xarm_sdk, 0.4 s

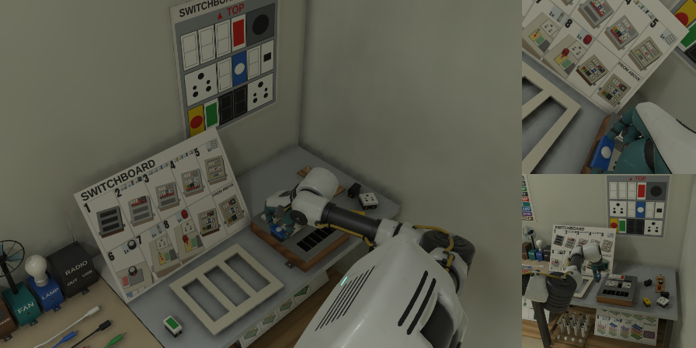R 447 -582 108, 0 0 -100, 97 -24 0, 25, tips 15 19 124, 15 73 125, 6 45 63, -10 43 56, -22 42 51. Base. Camera -24 244 1051, 42 -66 -63, -84 -54 0
arm.set_servo_cartesian([446.6, -582.3, 108.1, -179.9, -0.3, 75.9])
arm.set_gripper_position(219)
arm.move_thumb(15.2, 19.3, 124.1)
arm.move_index(14.5, 73.1, 125.3)
arm.move_middle(6.2, 44.9, 62.8)
arm.move_ring(-9.7, 43.1, 55.9)
arm.move_little(-21.9, 41.9, 50.8)
base.move(0.0, 0.0, 0.0)

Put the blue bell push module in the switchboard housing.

arm.set_servo_cartesian([440.5, -673.6, 108.4, -180.2, 0.1, 75.4])
arm.set_gripper_position(84)
arm.move_thumb(16.2, 42.3, 119.1)
arm.move_index(17.8, 51.2, 119.9)
arm.move_middle(6.2, 45.0, 62.9)
arm.move_ring(-9.8, 43.3, 55.7)
arm.move_little(-21.4, 41.1, 51.4)
base.move(0.0, 0.1, 0.0)
